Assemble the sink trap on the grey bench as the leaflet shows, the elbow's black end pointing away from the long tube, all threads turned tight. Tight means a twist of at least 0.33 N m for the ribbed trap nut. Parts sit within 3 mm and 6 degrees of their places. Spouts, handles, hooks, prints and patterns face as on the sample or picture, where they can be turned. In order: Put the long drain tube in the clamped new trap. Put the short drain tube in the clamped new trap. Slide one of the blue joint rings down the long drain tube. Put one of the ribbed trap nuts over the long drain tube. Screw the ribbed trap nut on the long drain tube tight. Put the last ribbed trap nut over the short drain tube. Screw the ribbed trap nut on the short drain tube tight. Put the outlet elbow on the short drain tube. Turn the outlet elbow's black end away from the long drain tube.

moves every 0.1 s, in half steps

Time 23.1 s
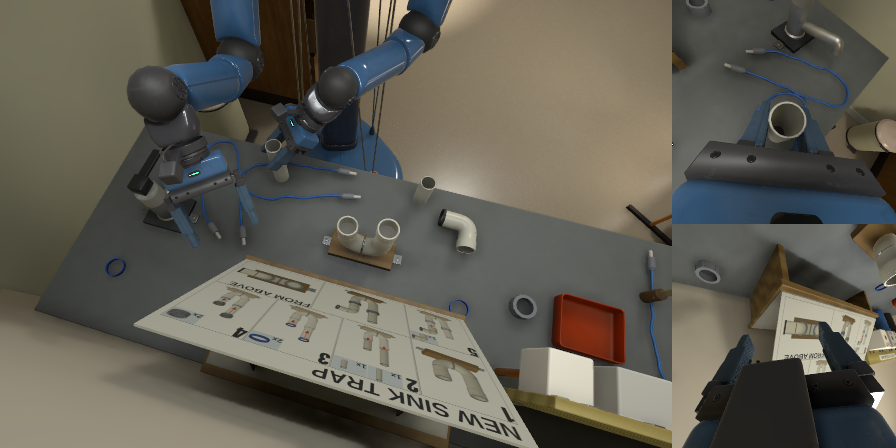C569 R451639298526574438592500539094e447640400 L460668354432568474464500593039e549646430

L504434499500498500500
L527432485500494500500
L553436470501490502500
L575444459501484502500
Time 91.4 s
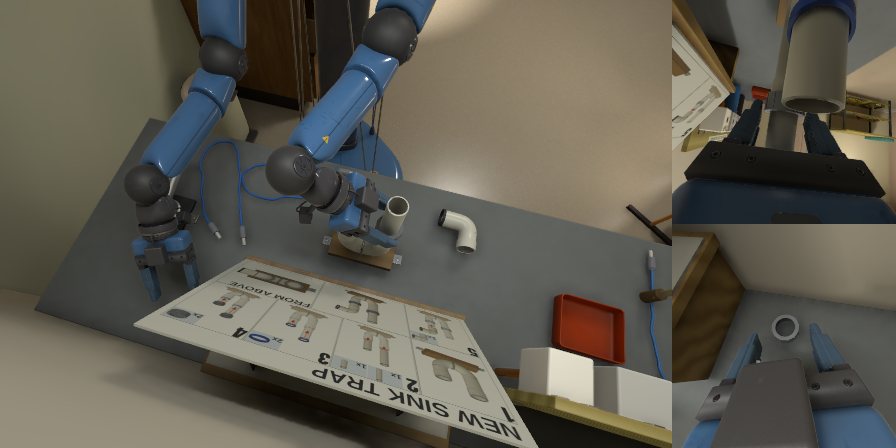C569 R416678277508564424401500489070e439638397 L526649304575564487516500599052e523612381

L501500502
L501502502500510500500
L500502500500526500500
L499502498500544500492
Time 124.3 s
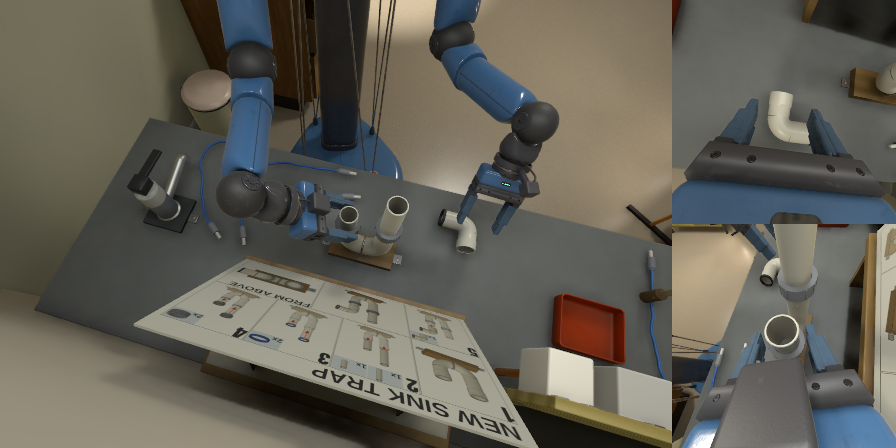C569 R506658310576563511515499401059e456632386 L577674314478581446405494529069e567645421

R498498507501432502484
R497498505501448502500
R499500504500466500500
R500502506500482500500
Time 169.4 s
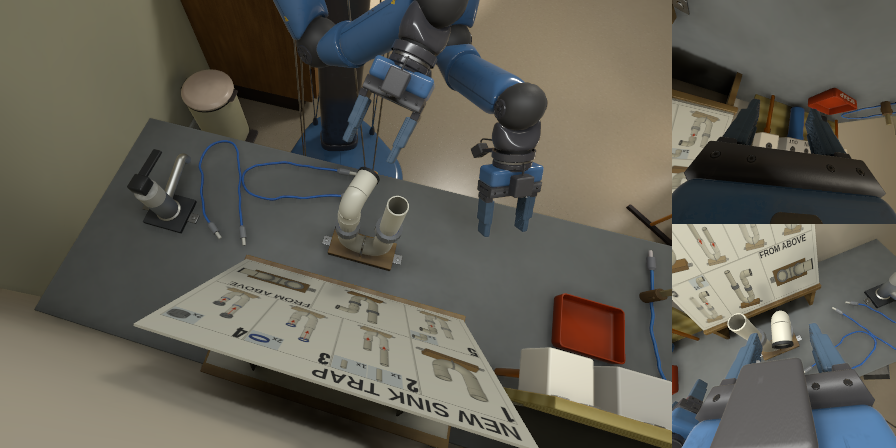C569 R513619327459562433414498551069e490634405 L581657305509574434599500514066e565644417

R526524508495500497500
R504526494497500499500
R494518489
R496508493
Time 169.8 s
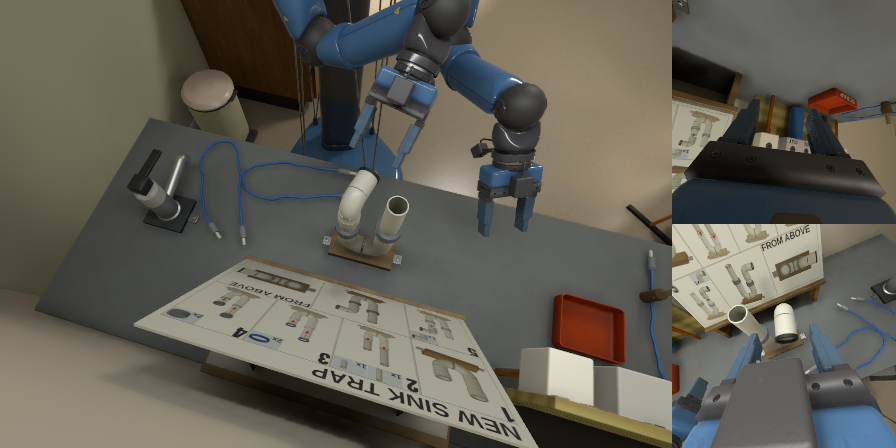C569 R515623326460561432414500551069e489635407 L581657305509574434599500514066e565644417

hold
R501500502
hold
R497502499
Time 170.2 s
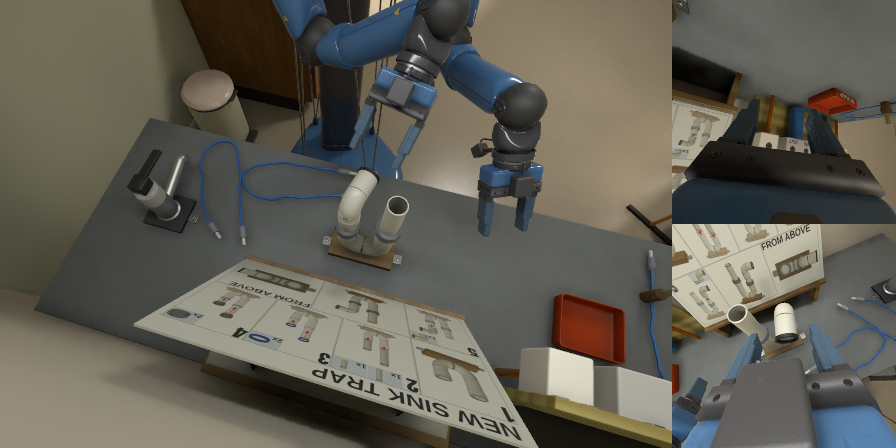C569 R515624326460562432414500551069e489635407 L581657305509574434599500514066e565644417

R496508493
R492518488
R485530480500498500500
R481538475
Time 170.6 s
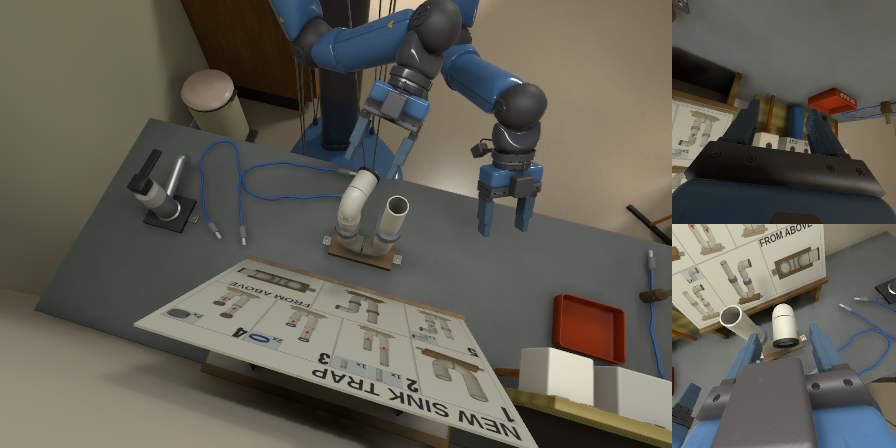C569 R512629322460562432414500550069e487636407 L581657305509574434599500514066e565644417

R483538474
R486536475
R489530478
R491520486500498500466
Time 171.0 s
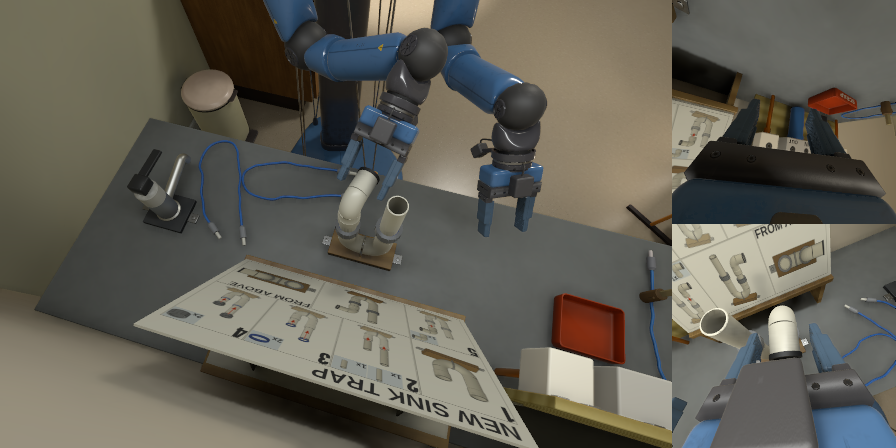C569 R509636317460562432413500550069e483637407 L581657305509574434599500514066e565644417

R496510493
hold
hold
hold
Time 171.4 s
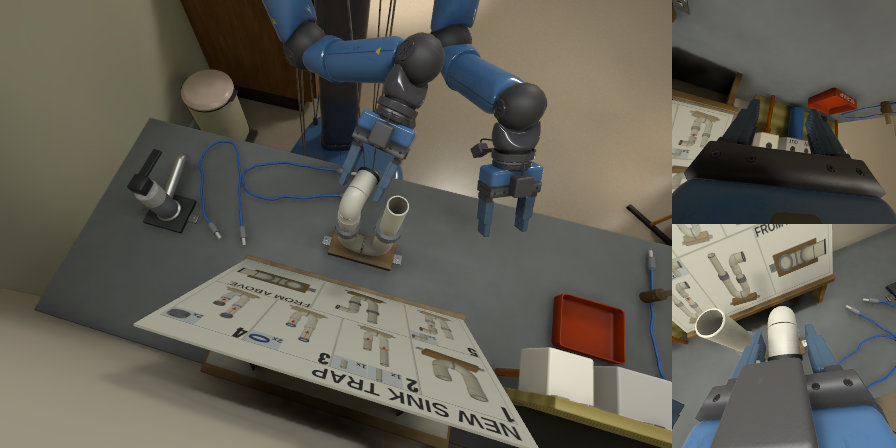C569 R509637317461562432413500550051e482638407 L581657305509574434599500514066e565644417

hold
hold
hold
hold
R498500501500492500500
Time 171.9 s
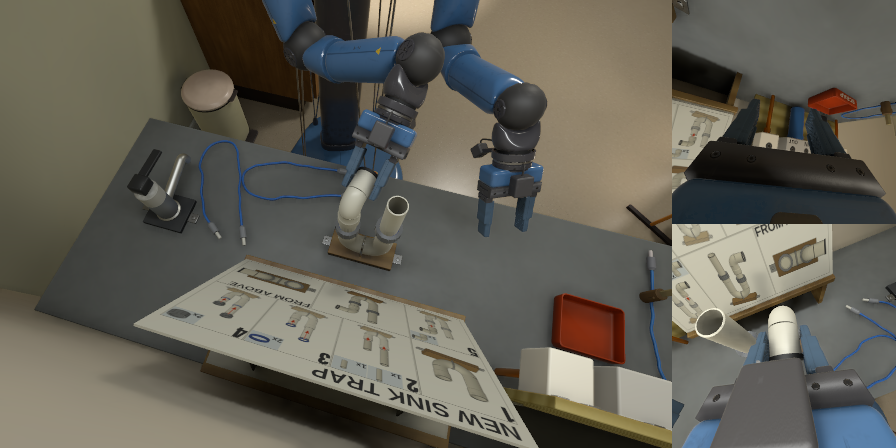C569 R509637317461562431413500549045e482638407 L581657305509574434599500514066e565644417

R494500502500480500500
R490500503500464500500
R487500504500452500500
R485500505500446500500
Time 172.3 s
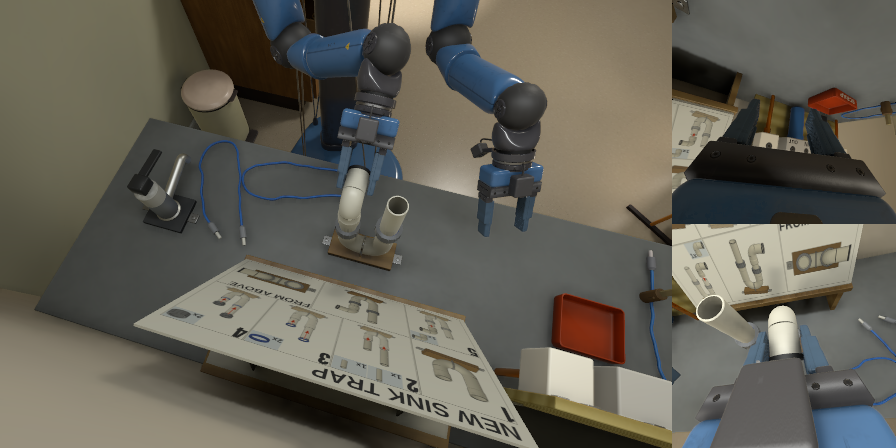C569 R507637317479562424403500526045e474642413 L581657305509574434599500514066e565644417

R484500503500442500500
R485500501500442500500
R485500499500444500500
R487502498500442500500
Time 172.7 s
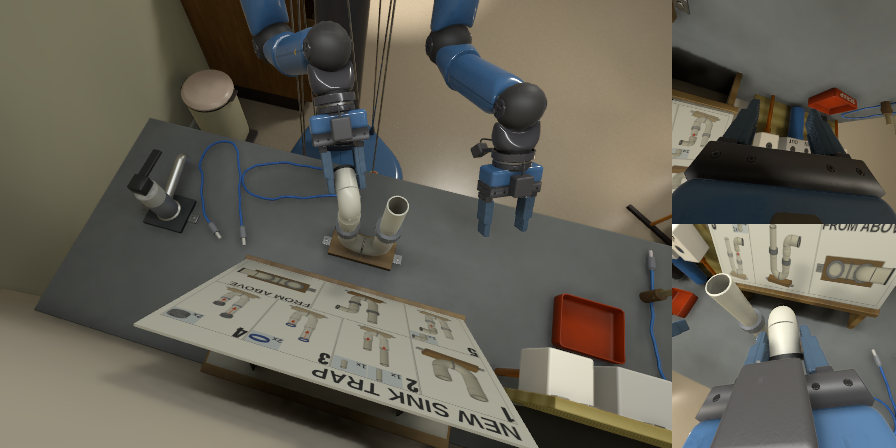C569 R503637318518562423403500477045e463646420 L581657305509574434599500514066e565644417

R486502496500442500500
R487502494500442500500
R489502493501442502500
R491502492501442502500
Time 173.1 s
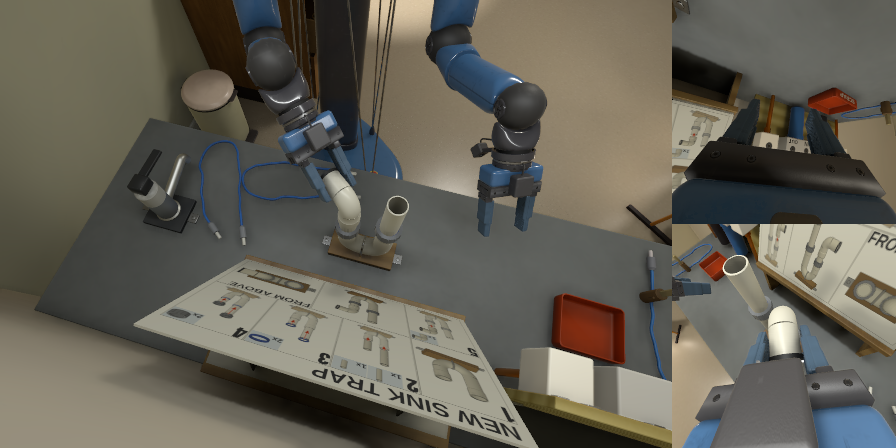C569 R500637316546561436419500442045e458646418 L581657305509574434599500514066e565644417

R491502490500442500500
R492502490500442500500
R494502489501442502500
R496502487501444502500
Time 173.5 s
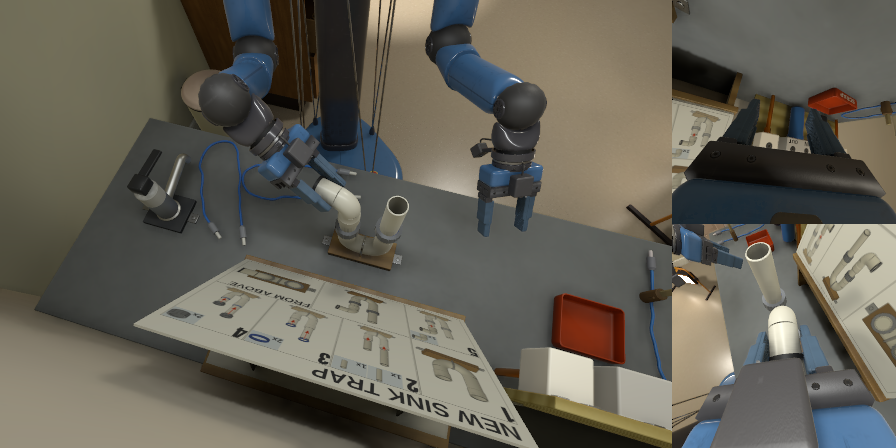C569 R498637314571561465456500410045e454642405 L580657305509574434599500514066e565644417

R498502488501446502500
R499502492501458502500
R501502496500474500500
R503502501500494500500
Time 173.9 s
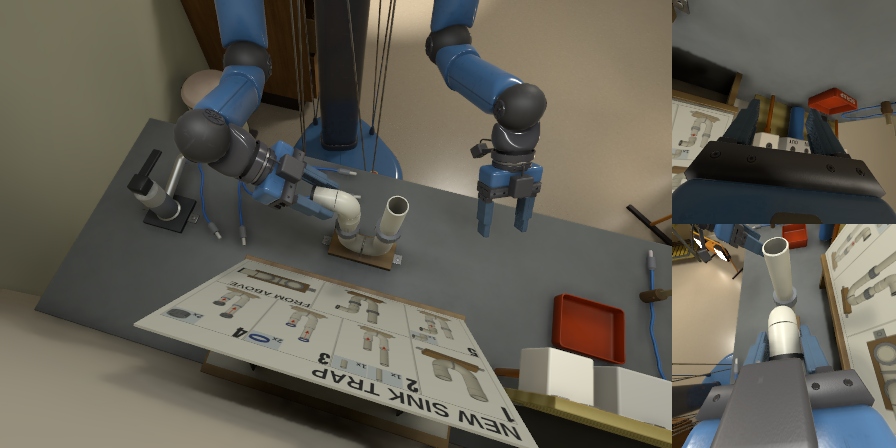C569 R497637312578561485481500402045e452636393 L581657305509574434599500514066e565644417

R504502505501508502500
R504502507501514502500 L501498502
R504502505502514499500
hold
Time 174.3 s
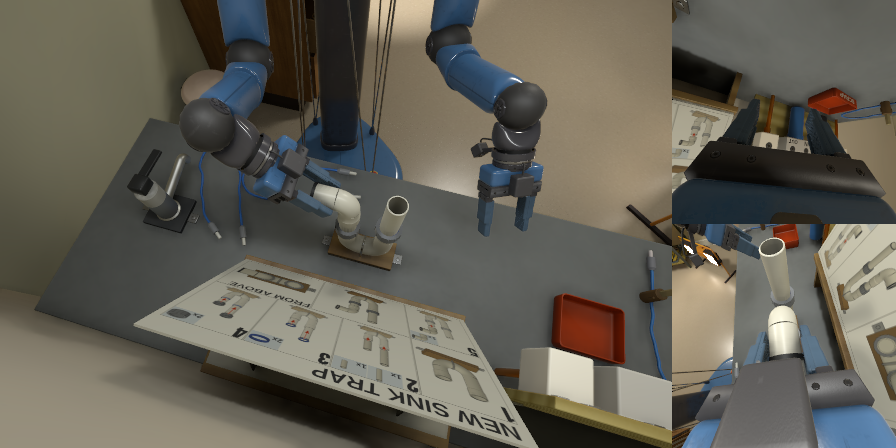C569 R497637313576561478473499404045e453638396 L581656305509574434599500514066e565644417

hold
R504502501
hold
hold
R501500502
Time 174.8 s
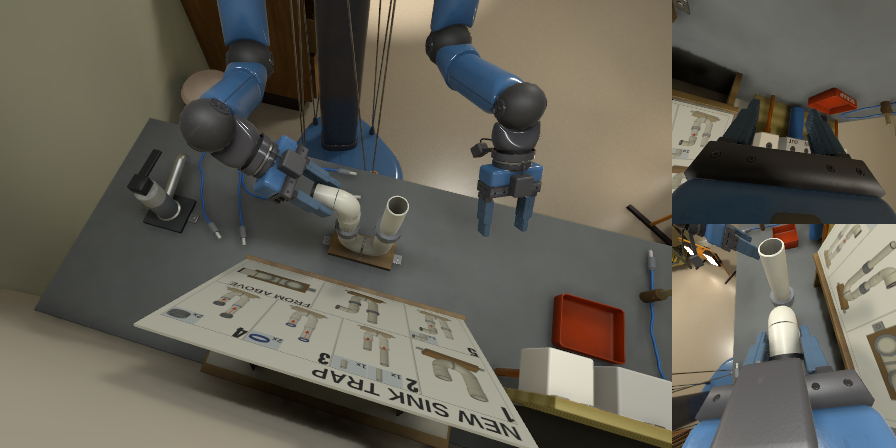C569 R497637312576561478473500404045e453638396 L581657305509574434599500514066e565644417

R499500503500500500520
hold
hold
hold
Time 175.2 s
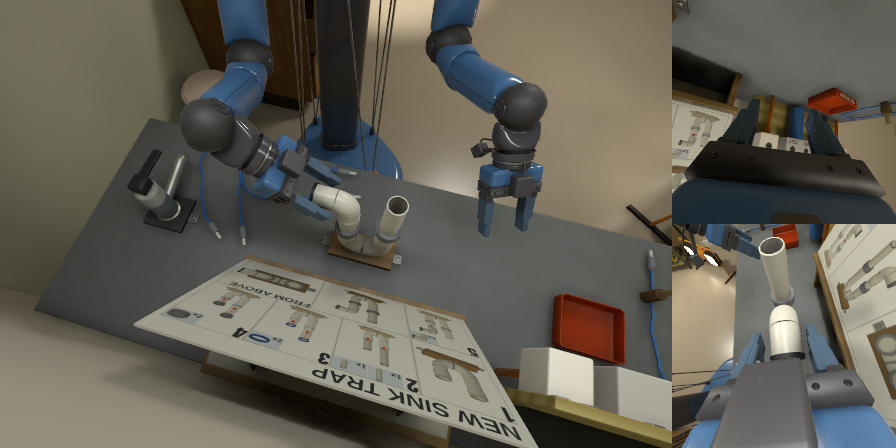C569 R497638313576561478473499404065e453638396 L581657305509574434599500514066e565644417

hold
hold
R500498500
R492490502
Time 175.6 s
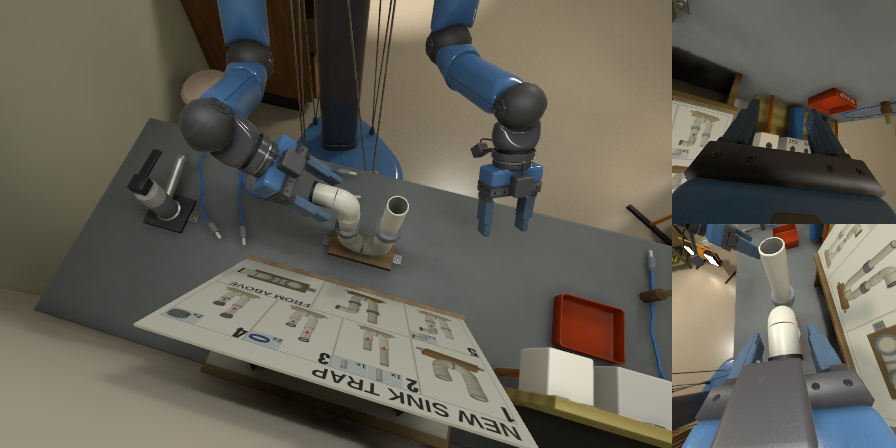C569 R497637313576561478473500404065e453638396 L581657305509574434599500514066e565644417

R481478506
R467464509
R458452512
R451448512501504502500
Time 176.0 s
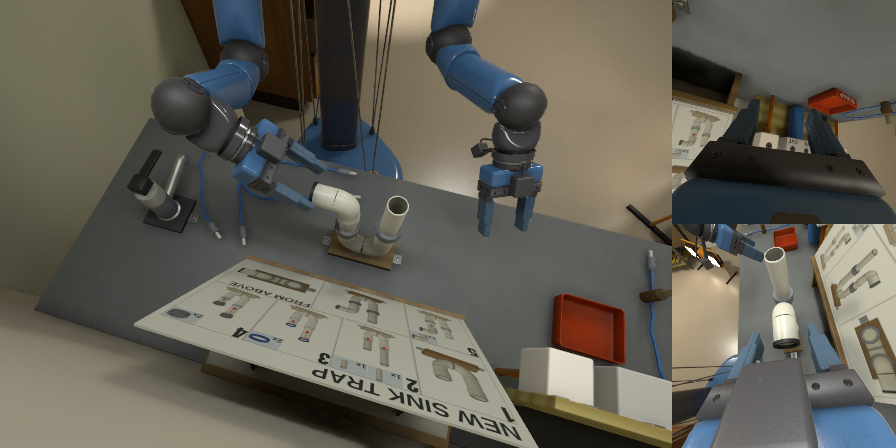C569 R489629315576561478472499404065e450637394 L581657305509574434599500514066e565644417

R447452505503510503500
R445476480508534506500
R445506459514558510500
R447524452516570512500
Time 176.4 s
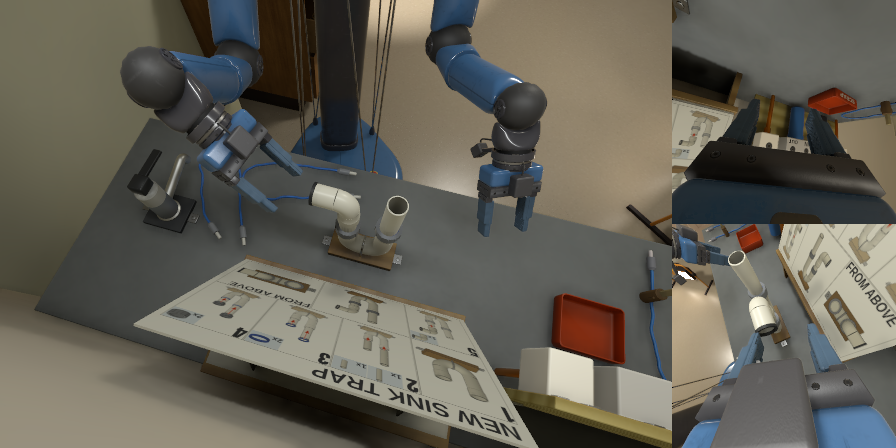C569 R477626309562568461444504417065e447636393 L581657305509574434599500514066e565644417

R447532454514572510500
R445538459511574509500
R441540467509574508500
R433538474504572507500
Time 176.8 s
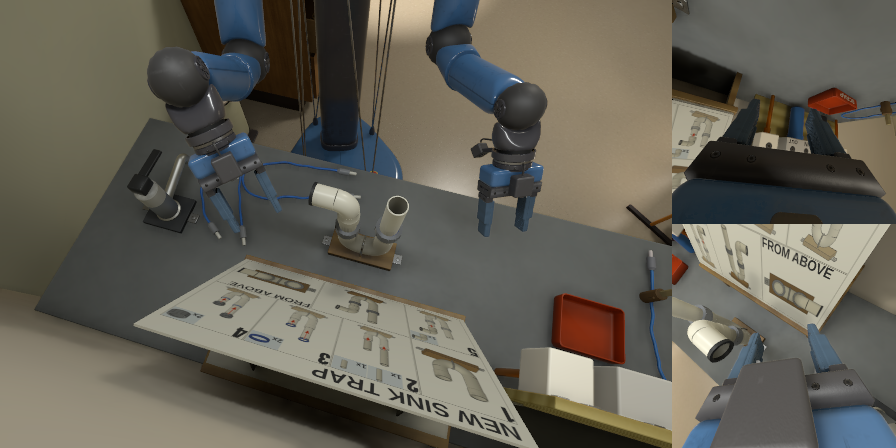C569 R464634301530575441408505460065e450639398 L581657305509574434599500514066e565644417

R430532479501566508500
R436526485498556507500
R446518490497544505500
R460510494497530505500
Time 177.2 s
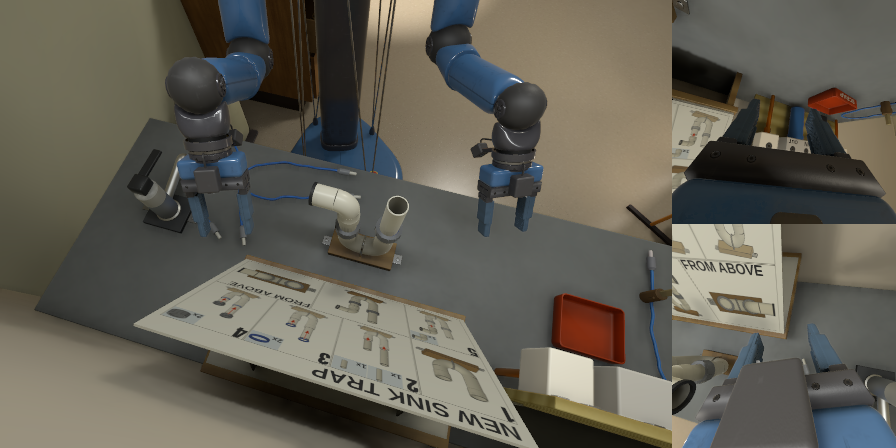C569 R451639298502575434400501498065e452641402 L581657305509574434599500514066e565644417

R476504497497518503500
R489502499
hold
hold
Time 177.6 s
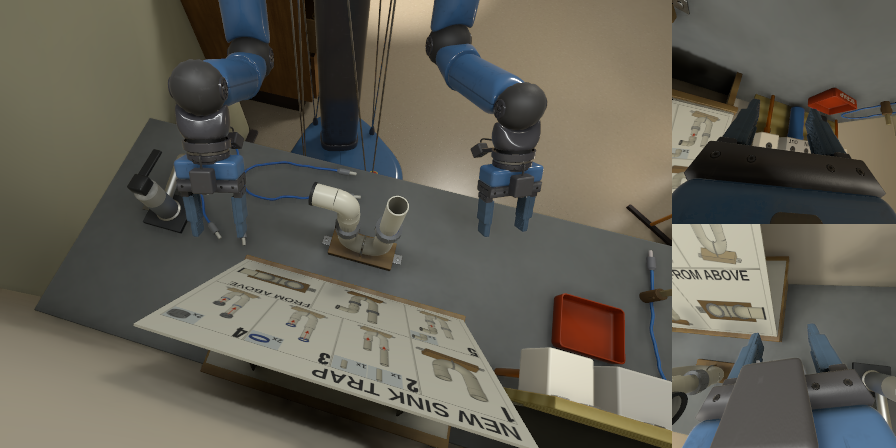C569 R448639298498574433400500503065e452641403 L581657305509574434599500514066e565644417

R500500500
hold
hold
hold
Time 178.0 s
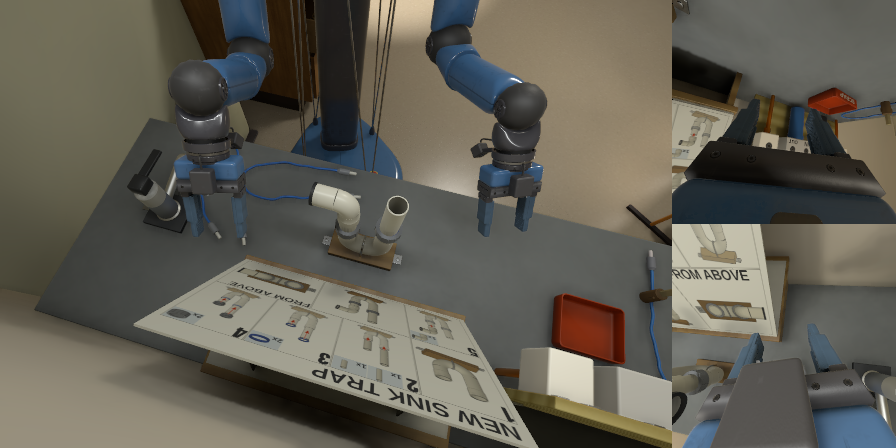C569 R448639298498574433400500503065e452641403 L581657305509574434599500514066e565644417

hold
hold
hold
hold
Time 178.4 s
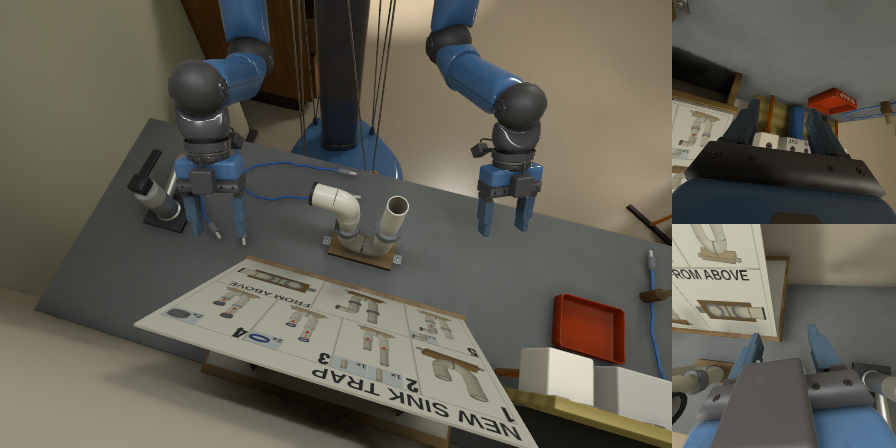C569 R448639298498574433400500503065e452641403 L581657305509574434599500514066e565644417

done
